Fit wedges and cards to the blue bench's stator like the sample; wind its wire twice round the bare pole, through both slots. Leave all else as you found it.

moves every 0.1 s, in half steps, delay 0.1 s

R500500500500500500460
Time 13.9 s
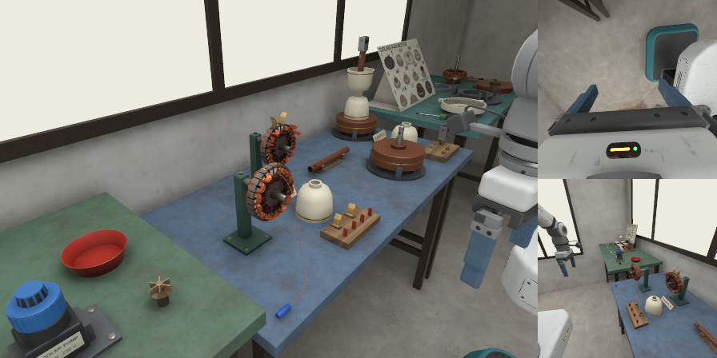C528 R568572333500600500582500558110e637462367

R497504513500500498460
R491510531498498499460
R485518555495496497460
R479526573493494496460
R475532591492494494460
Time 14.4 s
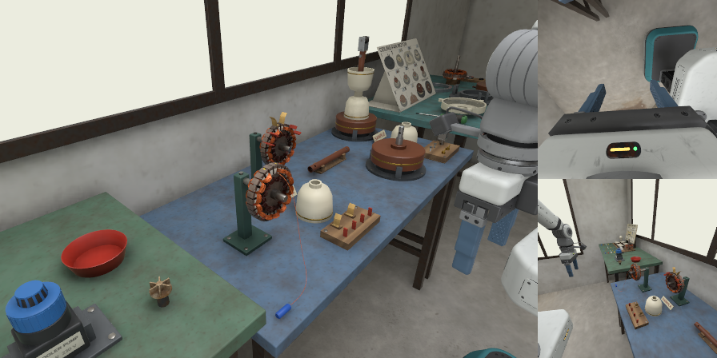C528 R565575342502600497580500560072e634462369

R470536604492494494466
R468540615490494492500
R465540620490492492500
R466542622490492492500
R465542620492492492500
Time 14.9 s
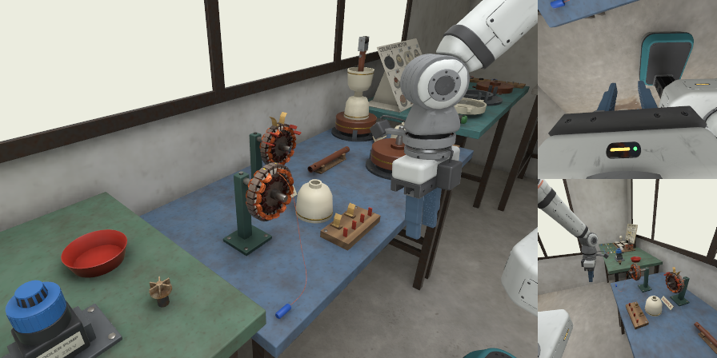C528 R557585370510599488576500564038e622466378

R465542620492492492500
R463542620492492492500
R466542622492492492500
R468542621492492492500
R468546613492492492500
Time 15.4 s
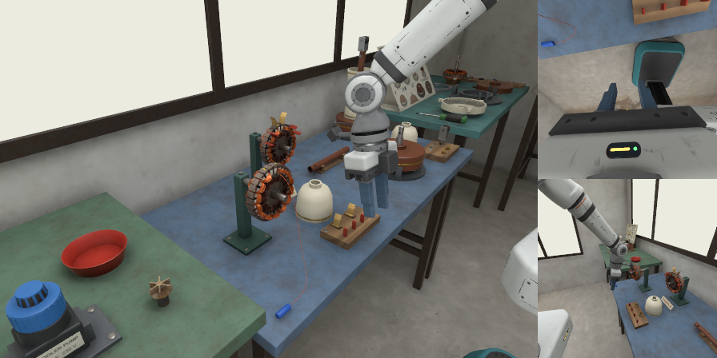C528 R548595400518596481572500569038e604476393

R470552604494492491500
R476560580494492493500
R484566551495494495500
R494562524497496497500
R496550509
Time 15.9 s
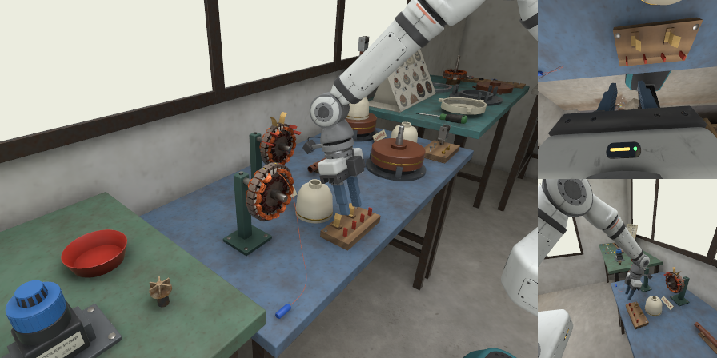C528 R543610417525594476568500573038e591491406

R499532502
hold
hold
hold
hold
R500502500500500500480
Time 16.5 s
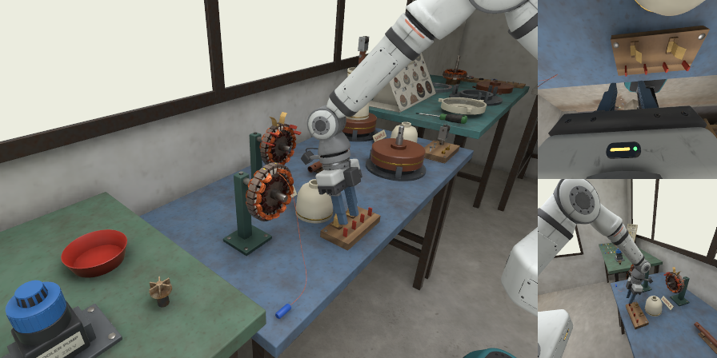C528 R543614418525594477568500573038e589493407

R495512503
R491524506
R491534506
R493538504
R496534501
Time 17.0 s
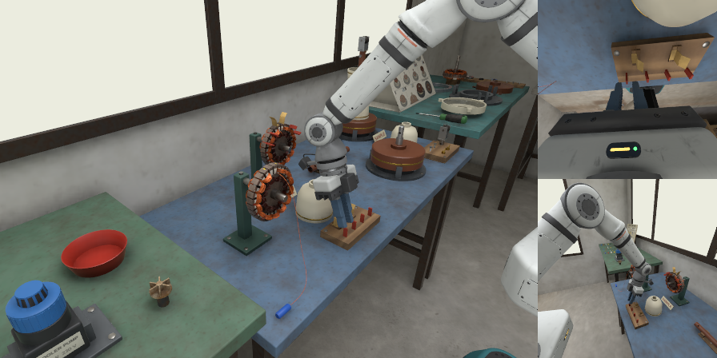C528 R541620419525594477568500573018e586497409

R498526500
R500514500
hold
hold
R502500500500498500482
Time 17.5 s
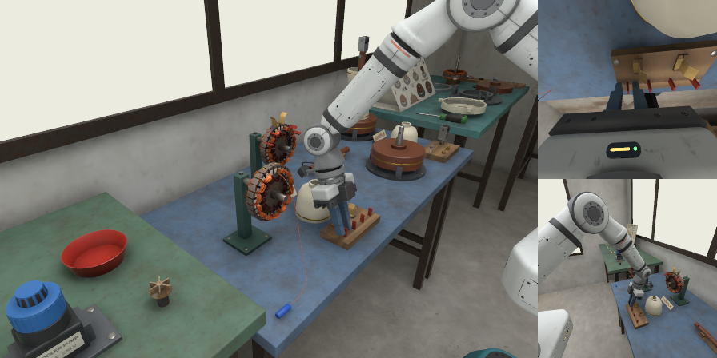C528 R541624419525594477568500574018e584500409

hold
hold
hold
hold
hold
R500482500
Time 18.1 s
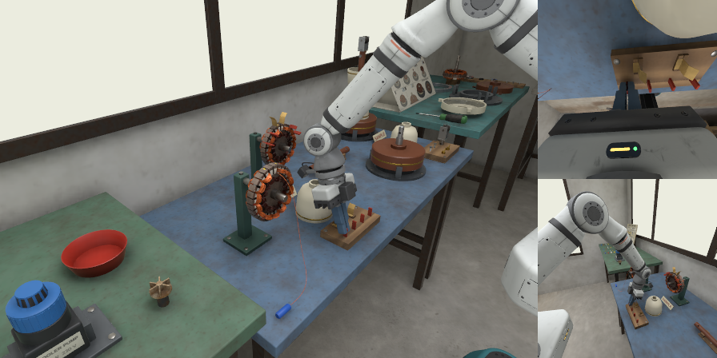C528 R541624419525594477567500574003e584500409

R500462500502502501500
R500446498513510513500
R497442497527518526500
R496440491534526539500
R493442487534530547500
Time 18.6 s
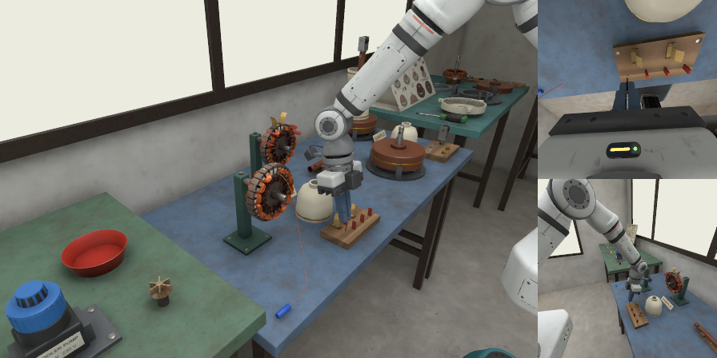C528 R541613418508599490575501566003e595486403

R487446481530532556500
R484448475525530560500
R480450468516528564500
R477450464508528566500
R475452463502526567500
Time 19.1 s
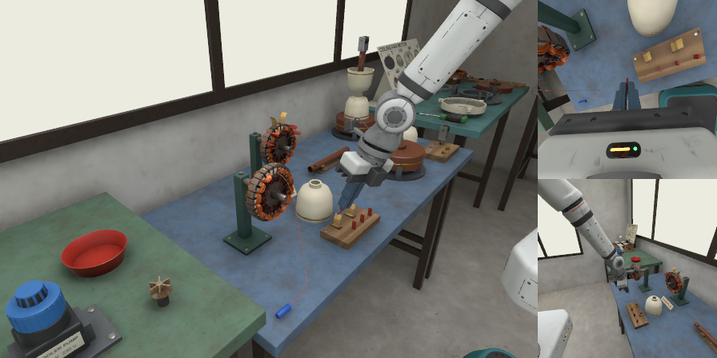C528 R537600411458590511582532547003e613471391

R470450462500524568500
R468448460499522570500
R467446467501522570500
R463446482504522569500
R457450500508522568500
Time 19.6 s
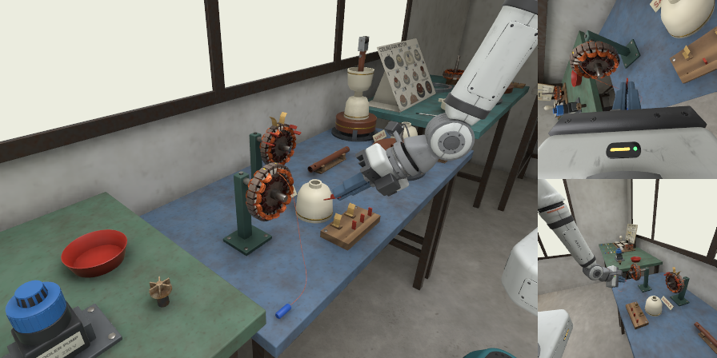C528 R529587403419553524558574533003e613470385

R452464522512524565500
R451480535513524561500
R457494535510518541500
R468498528
R484498518
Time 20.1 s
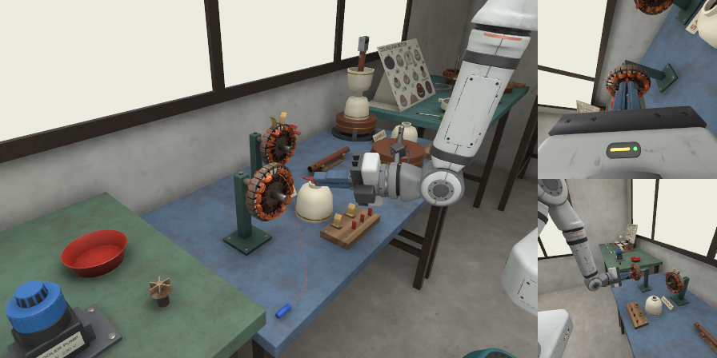C528 R519582409410515540530590532003e594483384

hold
hold
hold
hold
R490504502502502501500
R483506504
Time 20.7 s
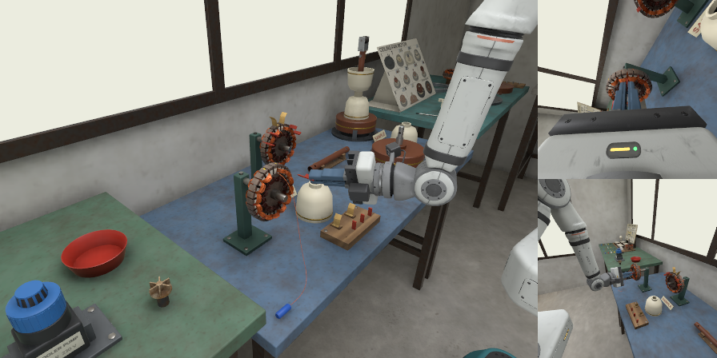C528 R518582411410515540530590532003e593483385

R481508507
R487504507
R493500506
R495500503
R495500503
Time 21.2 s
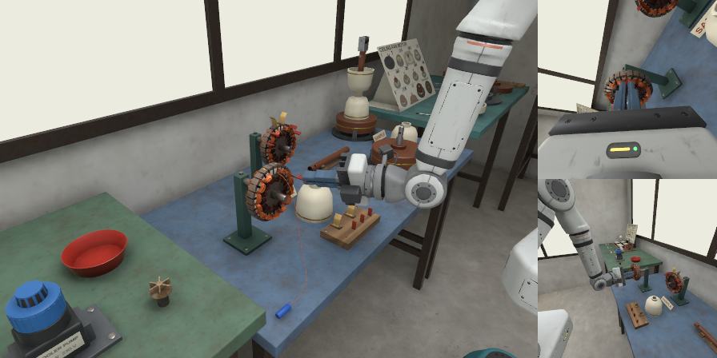C528 R515583412410514541529590533003e592485386

R495500505
R492500508
R490498511
R485500514
R483500516
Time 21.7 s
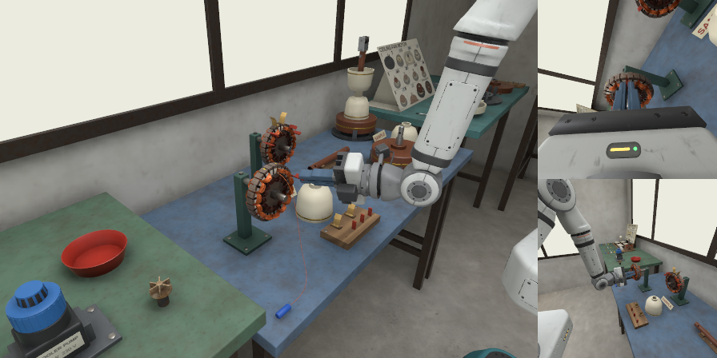C528 R513583414410514541529590533003e591485387

R485500516
R487500513
R485500514
R483502516
hold
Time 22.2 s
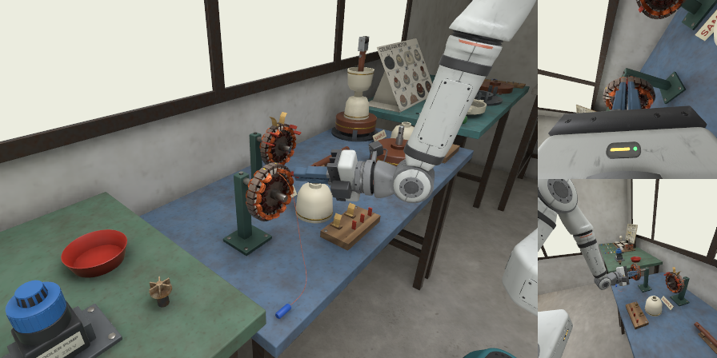C528 R511583416410515540529590533003e591486389

hold
R491502506
R500502500
R501502498
hold
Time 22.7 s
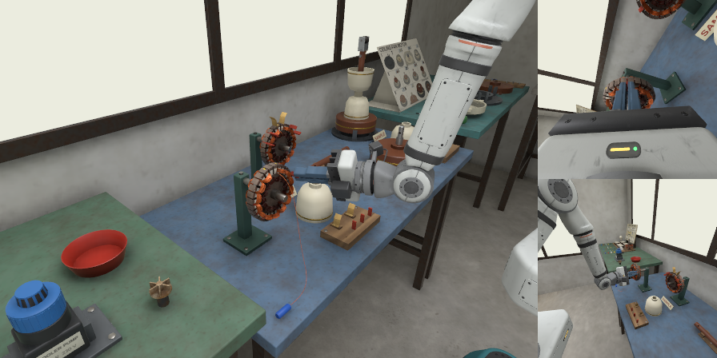C528 R511583415410514541529590533003e591486388

hold
R501502498500500500516
hold
hold
hold
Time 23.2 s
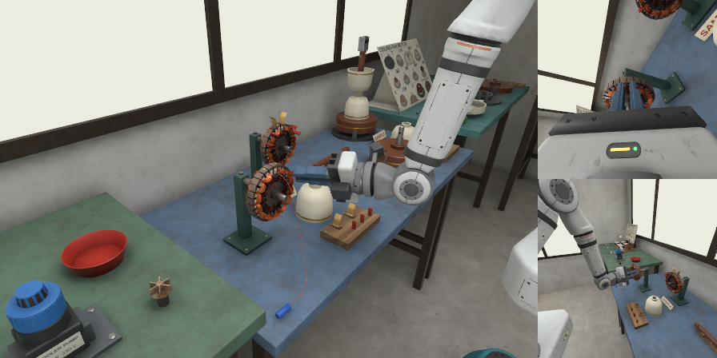C528 R511583415410514541529590533018e591486388

hold
hold
R509498494500498498500
R522498482499498496500
R537500466496492483500
R550504453492482459500
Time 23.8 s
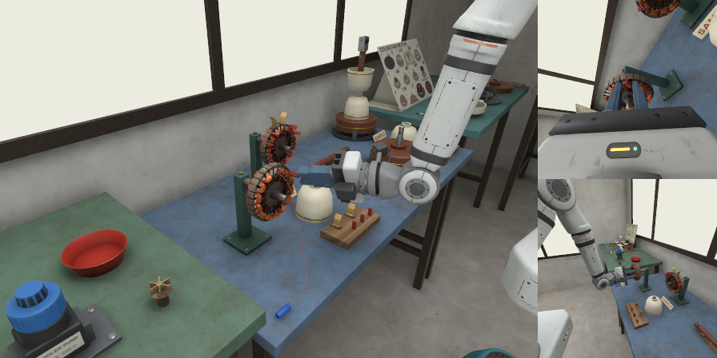C528 R515583412410519539532589533019e594483386

R563508454492474440500
R571518462494470432500
R570534483497472429500
R564544509501474428500
R552542527501480436500
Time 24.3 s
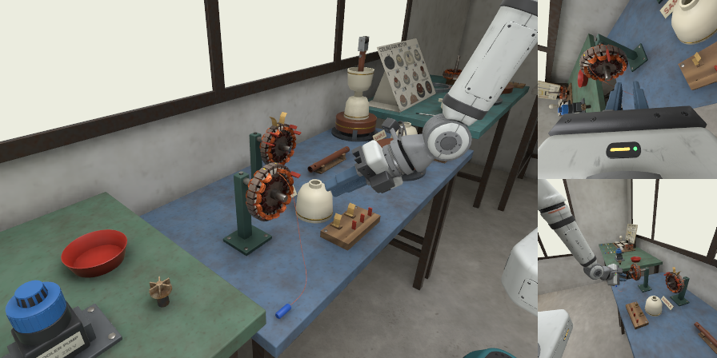C528 R531589405428566519567562541019e617468386

R533532527501486452500
R519522520501490469500
R516518517502492475500
R514516517500494475500
R513516513498492476500
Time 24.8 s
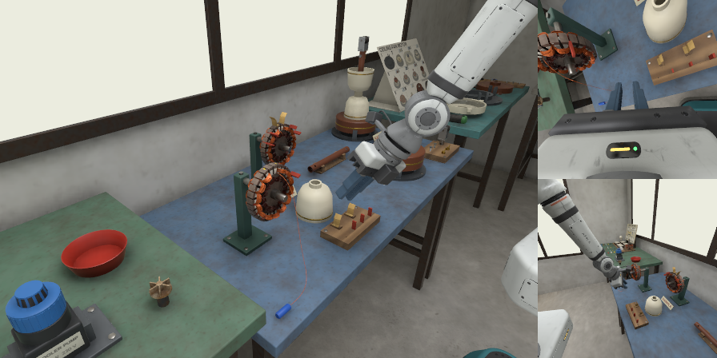C528 R537595411449585514578538549019e617468389

R515518521499492471500
R522524530497488464500
R525528537496486458500
R528534539491482453500
R531538544482478445500
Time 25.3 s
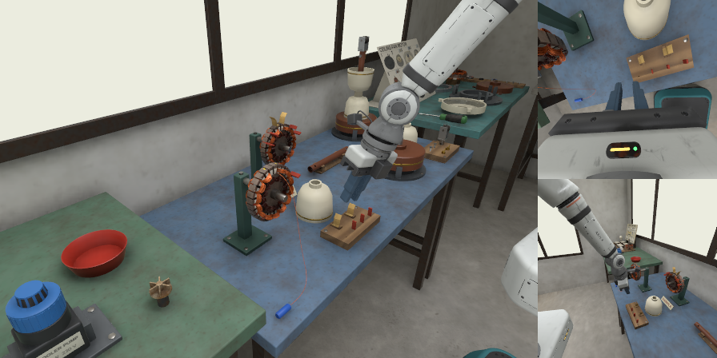C528 R542601418477597507581515557019e611472395

R531546544471474441500
R528552539461472442500
R521554526462474452500
R512550514471480466500
R505536503483488481500
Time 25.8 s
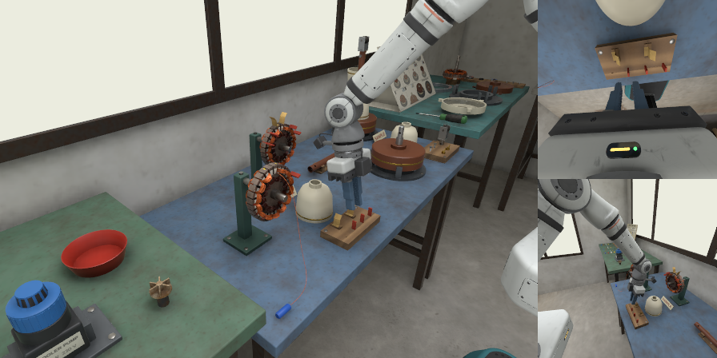C528 R548613426521596480569500572019e594490410

R503518497
hold
hold
hold
hold
R499518502
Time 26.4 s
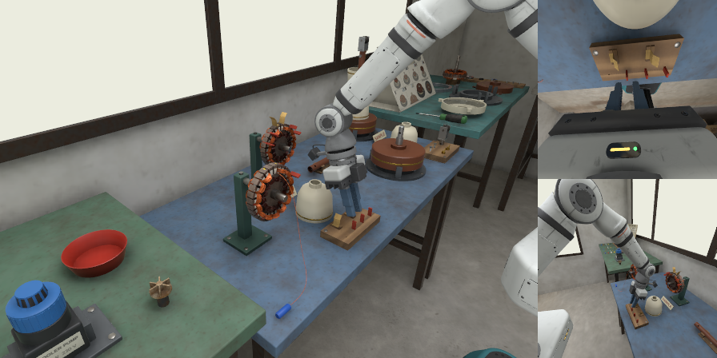C528 R548616426525594478568500574019e591493412

R499536502498500500500
R498544500
R500536500
R500522500
R500510500
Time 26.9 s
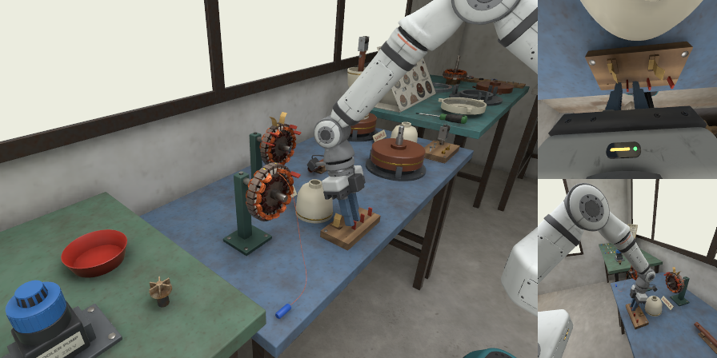C528 R548624426525594477568500574019e588498414

hold
R501498498500500500481
hold
R500500500
hold
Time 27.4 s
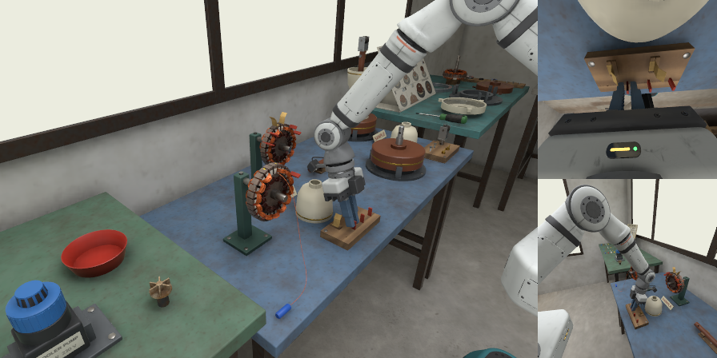C528 R548624426525594477568500574004e588498414

hold
hold
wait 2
R500482500
R500460500502500501500
R499436496516508515500
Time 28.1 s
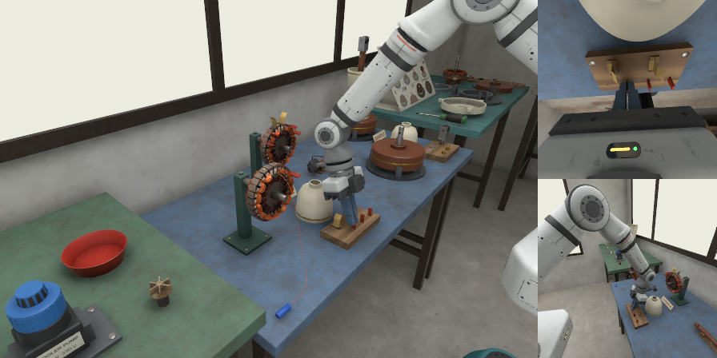C528 R548621426524594477568500574003e589496413

R496426493528514530500
R489422480536520547500
R478422470538522557500
R469428456534522562500
R463432449526518566500
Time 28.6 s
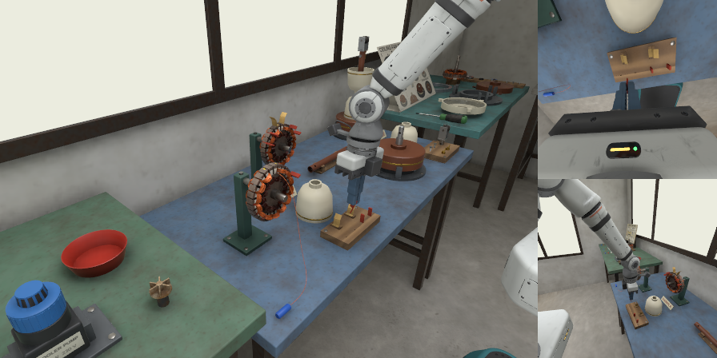C528 R544603421484599504577510563003e609474397

R463444451515514560500
R468454462508512551500
R471460466503510547500
R463452458505510552500
R454440445507510564500
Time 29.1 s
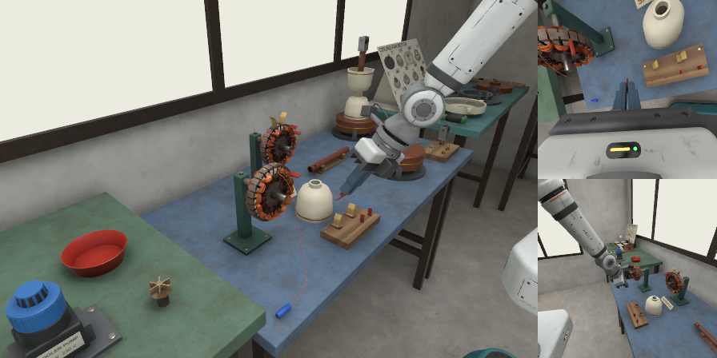C528 R536590410443581515572540556003e621467388

R439434451517514570500
R427438462525518568500
R421454490531524560500
R426472516535530551500
R442488533526526533500
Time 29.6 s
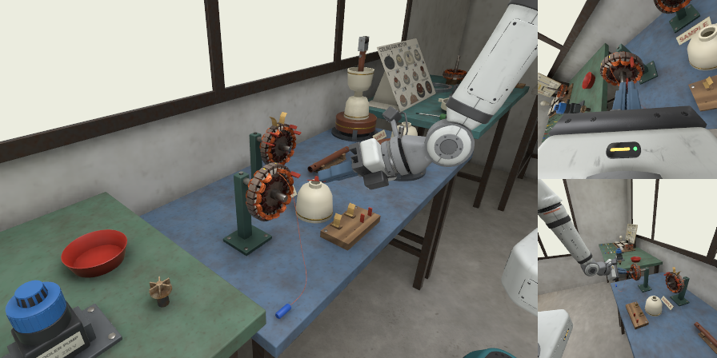C528 R519577404415536540553562557003e608472380

R456496531516514517500
R477496522
hold
hold
R500500500
